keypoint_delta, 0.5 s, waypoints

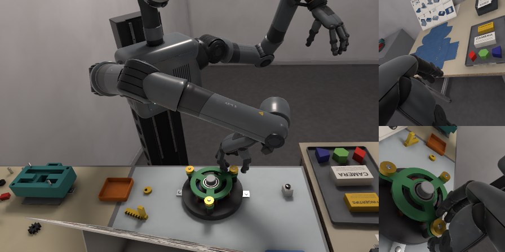R 68 583 571, 2 100 0, -94 2 35, 36, tips 17 20 124, 26 73 124, 6 73 124, -13 40 67. L 438 382 934, 0 100 0, -52 0 85, 96, tips 17 13 122, 29 -106 123, 6 -107 125, -18 -107 121. Base. Camera 663, -7 58 81, 99 12 0

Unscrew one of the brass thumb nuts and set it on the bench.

R499500501457501461545500533t500500500i500500500m500500500r500500500 L500500500 B500500500
